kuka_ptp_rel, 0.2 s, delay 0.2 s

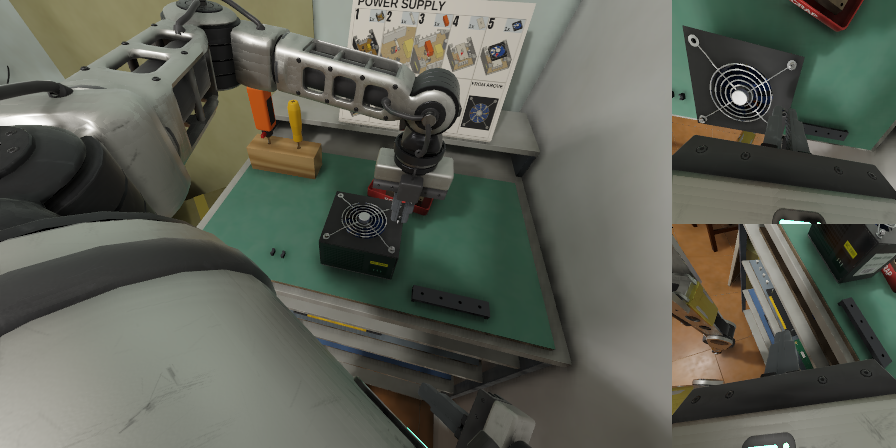R joints -28 9 -17 131 -136 74 -97, 231 -13 29, 16 76 -63, 86 20 47, 0. L joints 89 49 -98 112 -94 82 -88, 408 190 139, 1 0 -100, 49 -87 0, 7. Torso joints 478. Base. Head 44 51. Camera 95 53 506, 45 44 -78, 69 -72 0

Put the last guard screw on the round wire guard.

R: PTP_REL {A1 -0.02, A2 0.02, A3 0.03, A4 -0.27, A5 0.10, A6 -0.20, A7 -0.21}
R: GRIP(0.1)
L: PTP_REL {A1 1.53, A2 6.69, A3 -1.08, A4 -0.44, A5 0.73, A6 0.01, A7 -7.22}
L: GRIP(0.0)
SET_torso({t1 1.4})
